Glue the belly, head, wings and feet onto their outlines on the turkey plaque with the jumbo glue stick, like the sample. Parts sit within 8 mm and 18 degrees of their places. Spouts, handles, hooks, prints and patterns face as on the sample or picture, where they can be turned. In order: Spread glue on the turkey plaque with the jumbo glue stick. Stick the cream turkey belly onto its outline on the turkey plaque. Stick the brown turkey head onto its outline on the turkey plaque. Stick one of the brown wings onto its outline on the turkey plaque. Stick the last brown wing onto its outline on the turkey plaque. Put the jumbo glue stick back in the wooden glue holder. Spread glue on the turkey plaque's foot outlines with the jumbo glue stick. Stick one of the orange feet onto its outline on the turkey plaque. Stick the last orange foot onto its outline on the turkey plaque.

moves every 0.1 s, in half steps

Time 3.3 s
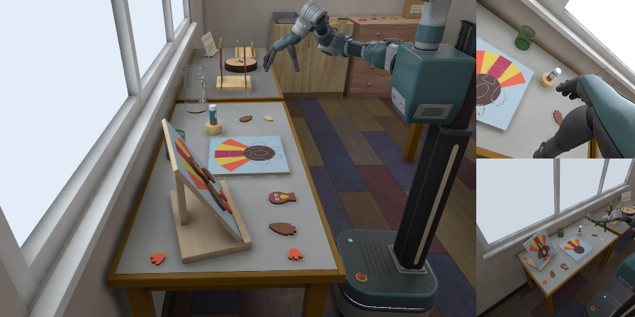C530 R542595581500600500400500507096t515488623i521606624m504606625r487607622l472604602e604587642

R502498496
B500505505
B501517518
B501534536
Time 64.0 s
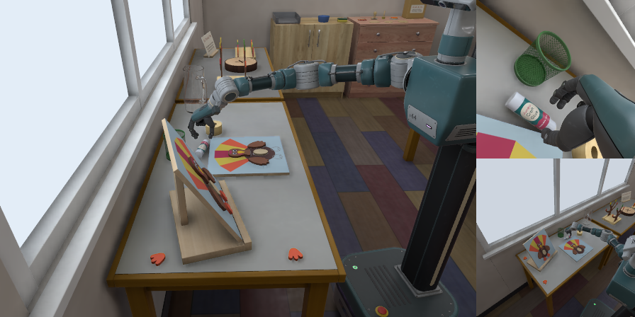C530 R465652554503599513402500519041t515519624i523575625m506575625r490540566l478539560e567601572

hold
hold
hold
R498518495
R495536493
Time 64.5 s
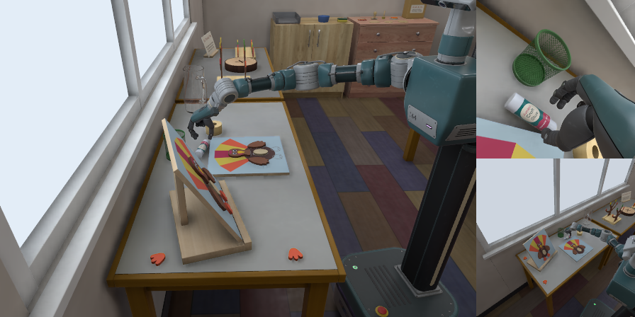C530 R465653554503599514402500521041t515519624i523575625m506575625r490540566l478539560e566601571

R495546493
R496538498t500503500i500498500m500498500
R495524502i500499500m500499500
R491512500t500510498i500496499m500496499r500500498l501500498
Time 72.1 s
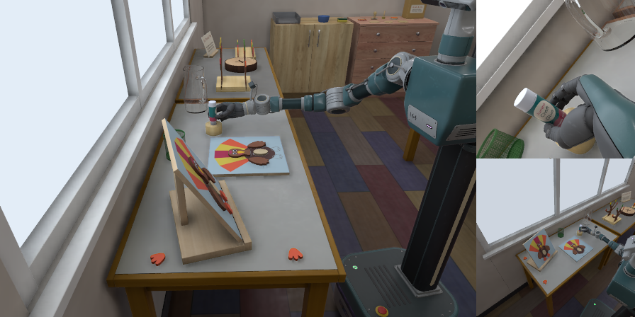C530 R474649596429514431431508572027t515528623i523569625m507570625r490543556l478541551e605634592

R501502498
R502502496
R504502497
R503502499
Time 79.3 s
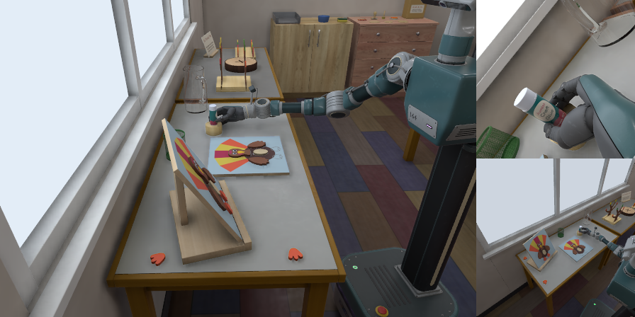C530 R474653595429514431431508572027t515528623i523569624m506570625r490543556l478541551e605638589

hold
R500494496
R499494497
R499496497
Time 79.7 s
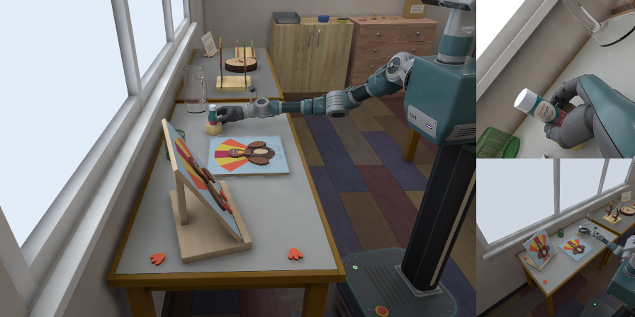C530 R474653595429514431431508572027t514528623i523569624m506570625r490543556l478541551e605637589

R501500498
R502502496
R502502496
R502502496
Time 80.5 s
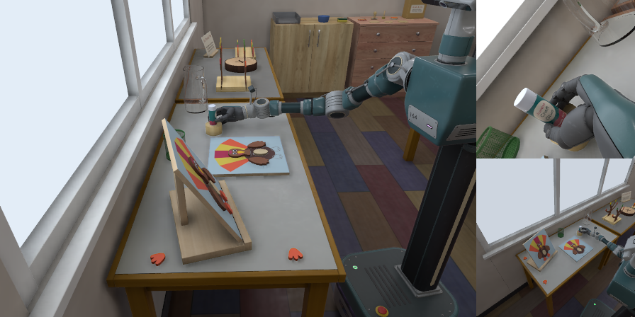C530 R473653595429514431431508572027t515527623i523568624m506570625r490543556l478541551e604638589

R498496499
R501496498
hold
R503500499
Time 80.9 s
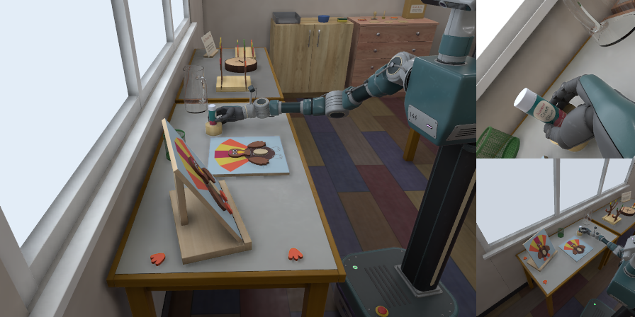C530 R473653595429514431431508572027t515527623i523568624m506570625r490543556l478541551e604637589

hold
R504500497t500518495i500493499
R501500498
R498500499
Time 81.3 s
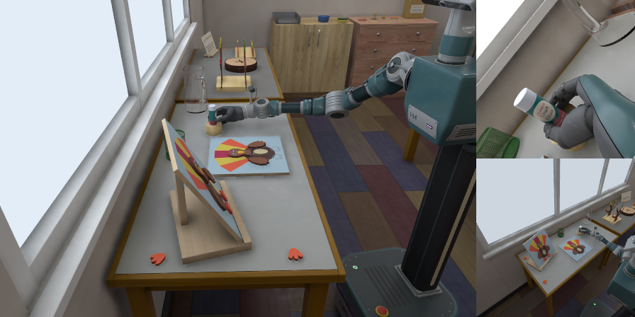C530 R473653595429514431431508572027t515527623i524568625m506570625r490543556l478541551e604638589

R498496504
R503498499
R504500497
hold
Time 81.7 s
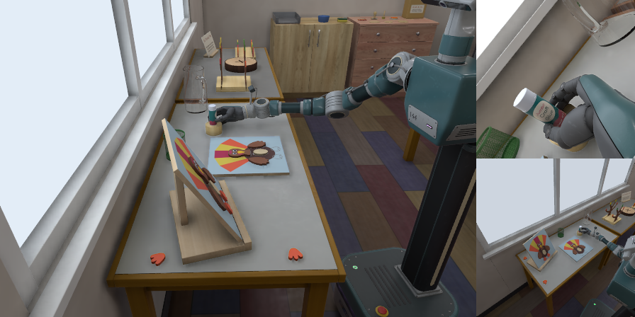C530 R473653595429514431431508572027t515527624i524568625m507569625r490543556l478541551e604638589

R502500496
R502502496
R503502499
R502498501
hold
R501500498
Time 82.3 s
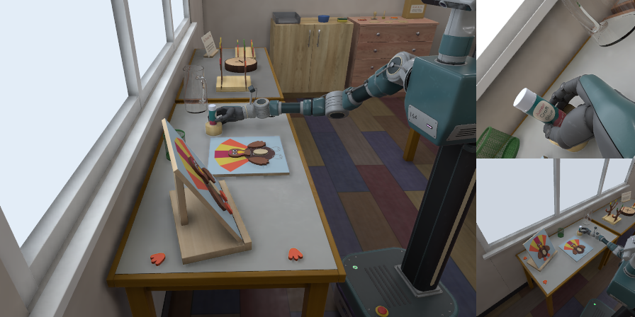C530 R473654595429514431431508572027t515527624i524568625m507569625r490543556l478541551e604638588

hold
R503502499
hold
R502502501
R504498502
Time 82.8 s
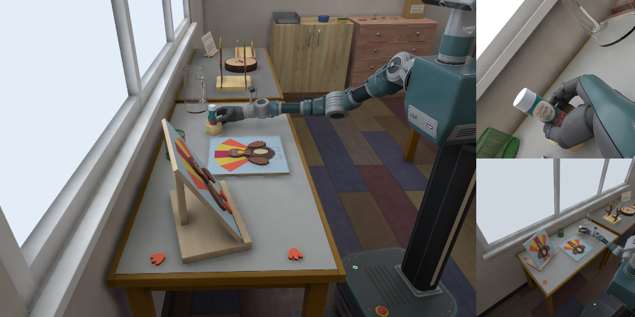C530 R473654595429514431431508572027t515527624i524568625m507569625r490543556l478541551e604638588

R504500500
hold
hold
R503502499
hold
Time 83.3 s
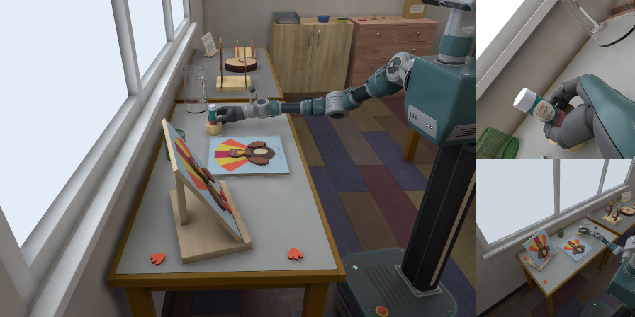C530 R474654596429514431431508572027t515527624i524568625m507569625r490543556l478541551e604638588

R504500502
R504498500
hold
R504500500
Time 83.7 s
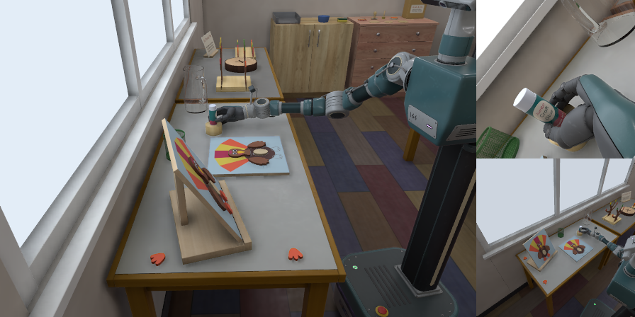C530 R474654596429514431431508572027t515527624i524568625m507570625r490543556l478541551e604638589

hold
R503502499
hold
R506500501
R504498500
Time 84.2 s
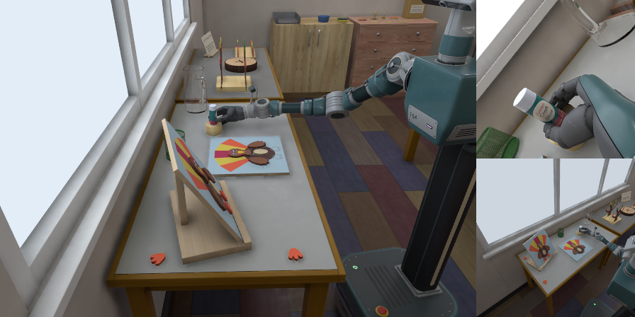C530 R474654596429514431431508572027t515527624i524568625m507570625r490543556l478541551e604638589

R504500500
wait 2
R503502499
R504500500
R506498501
hold
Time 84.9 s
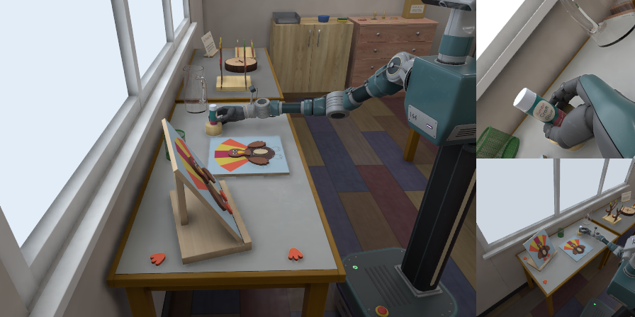C530 R474654596429514431431508572027t515527624i524568625m507570625r490543556l478541551e605638589

R506496501
R505496498
hold
R504500497
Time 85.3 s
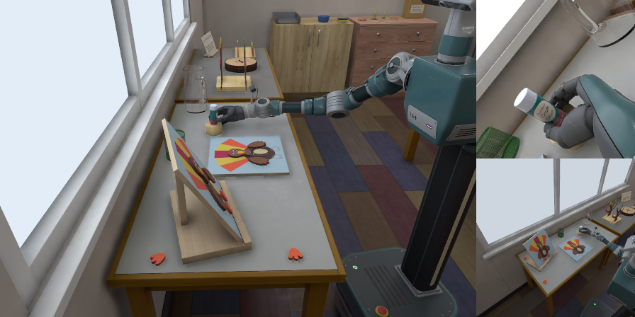C530 R474653596429514431431508572027t515527624i524568625m507570625r490543556l478541551e605638589

hold
R503502499
hold
R505500498t501517495i498492498m499491497
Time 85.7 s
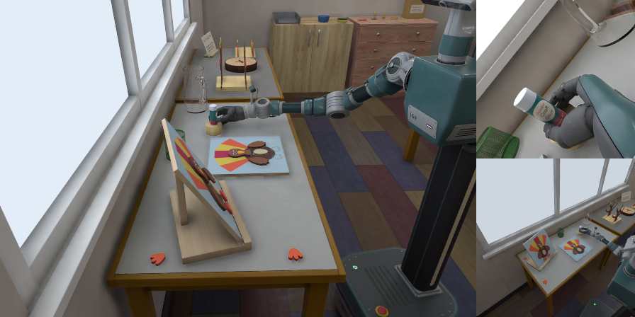C530 R474654596429514431431508572027t515528624i524569625m507570625r490543556l478541551e605638589

R505498498
R504498497
hold
R504500497
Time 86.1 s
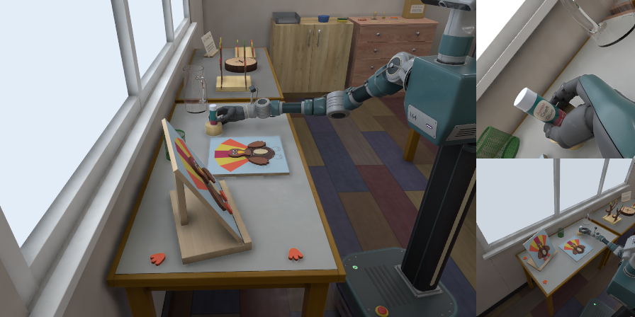C530 R474653595429514431431508572027t515528624i523569625m506570625r490543556l478541551e605638589

R503502499
hold
R503500495
R504498493
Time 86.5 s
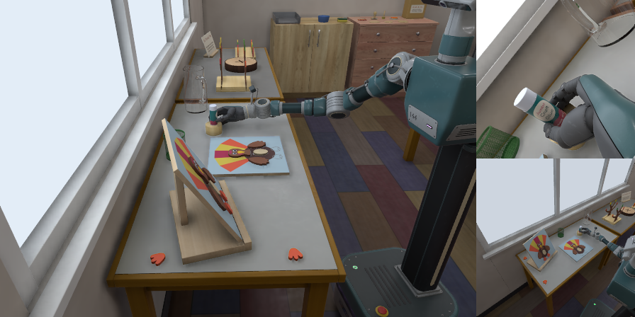C530 R474653595429514431431508572027t515528624i523569625m506570625r490543556l478541551e605638589

hold
R500496496
hold
R501496494
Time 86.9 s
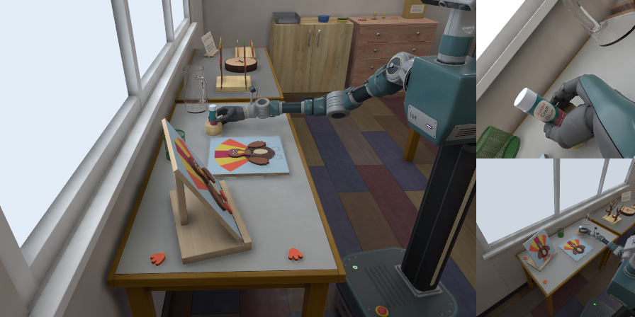C530 R474653595429514431431508572027t515528624i523569625m506570625r490543556l478541551e605638589

R500494496
R498494495
R499496497
R502498496
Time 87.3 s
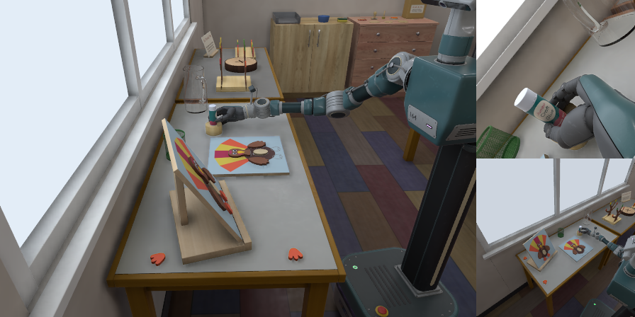C530 R474653595429514431431508572027t515528624i523569625m506570625r490543556l478541551e605638589

R502500496
R504502495
R504504497
hold
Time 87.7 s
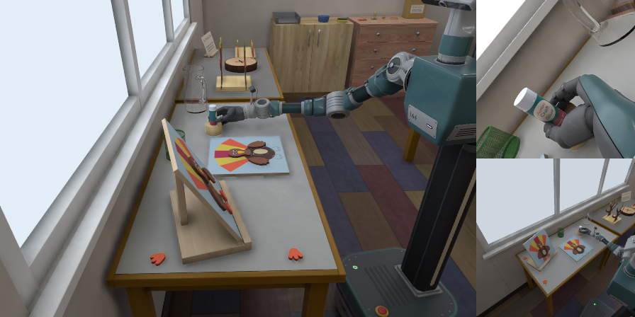C530 R474653595429514431431507572027t515528624i523569625m506570625r490543556l478541551e605638589

R502504496
R500502496
R496500494
hold
R497498496
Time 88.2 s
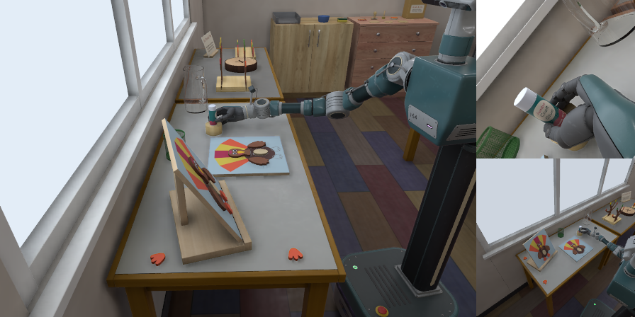C530 R474653595429514431432508572027t515528624i523569625m506570625r490543556l478541551e604638588

R500498496
hold
R503500495
hold
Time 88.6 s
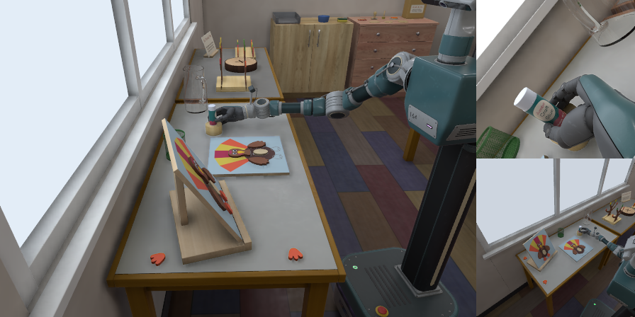C530 R474653595429514431431508572027t515528624i523569625m506570625r490543556l478541551e604638589

R502502496
hold
R498498495
R500498496
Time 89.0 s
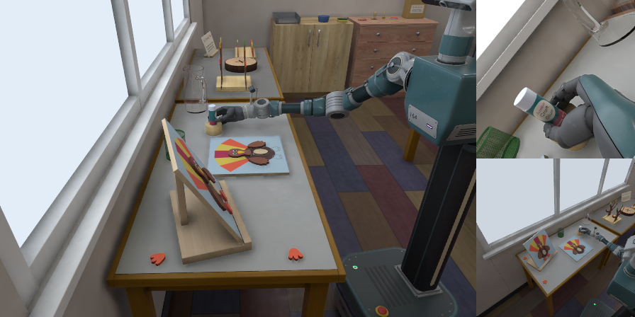C530 R474653595429514431431508572027t516528624i523569625m506570625r490543556l478541551e604638588

Rt499517495
R502500496
R502502496
hold
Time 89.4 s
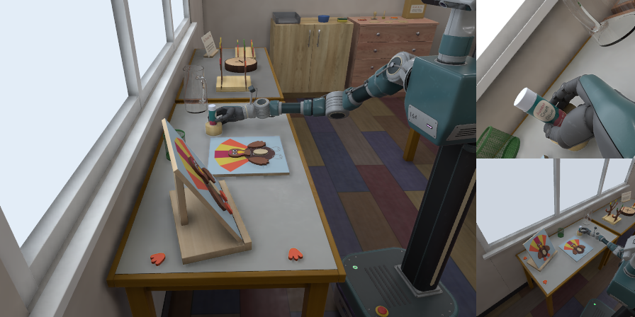C530 R474653595429514431431508572027t515528624i523569625m506570625r490543556l478541551e604638588

R501502498
R498498499
hold
R501500498
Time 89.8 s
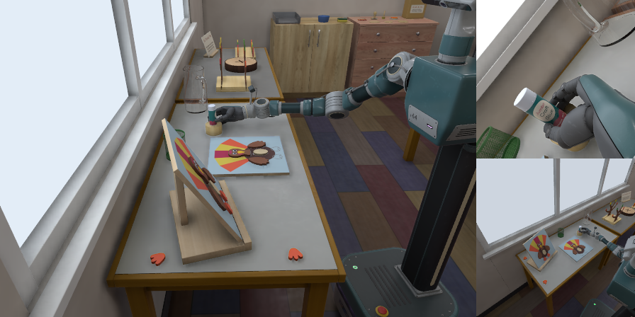C530 R473653595429514431431508572027t515527624i523568625m506570625r490543556l478541551e604638588

R504502497
hold
R501502498
R500500500
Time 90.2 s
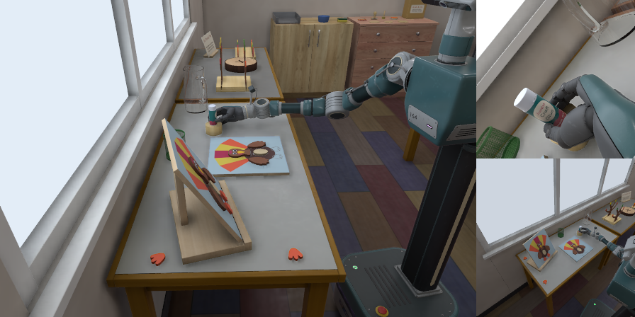C530 R474653595429514431431508572027t515527624i523568625m506570625r490543556l478541551e604638588

R496498503
hold
hold
hold
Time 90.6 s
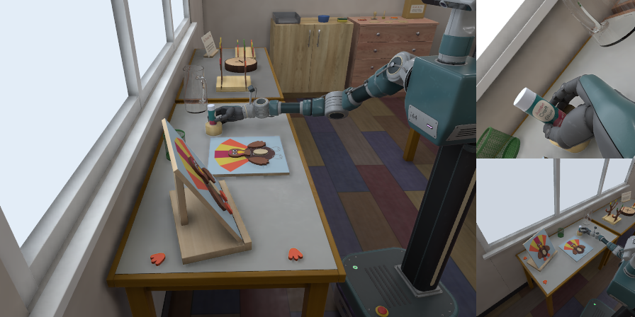C530 R473653595429514431431508572027t516527624i523568625m506569624r490543556l478541551e603638588

R502498501502502501500t499514496i500495498m500495498
R504498500t499505499i500498500m500498500
R504496500t500499500i500501500m500501500
R504494502t500499500i500502500m500501500
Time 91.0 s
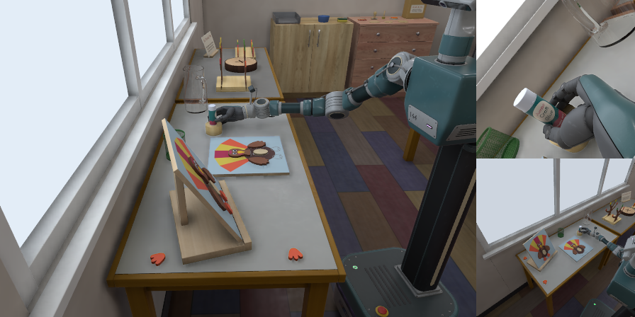C530 R473653596429514431432507573029t515525624i523568625m506570625r490543556l478541551e604638588

Rt500499500i500502500m500502500
R503492499t500498500i500503500m500502500
R502488496504498495500t500494500i500506500m500506500r500499501l500499501
R502486496512496490500t500488500i500511500m500511500r500500503l501498503
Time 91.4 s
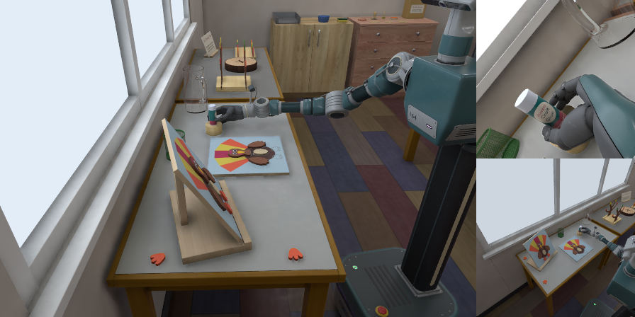C530 R473653596429515431431507572036t515522624i523573625m506573625r490543556l478541551e604637590

R501482498522494482500m500509500r500499504l501498505
R499484497531492473500r500499503l500499503
R499482497541488467500i501502500r500497504l500500502e478400549
R499482497548486461500r500498504l500500502e471414528
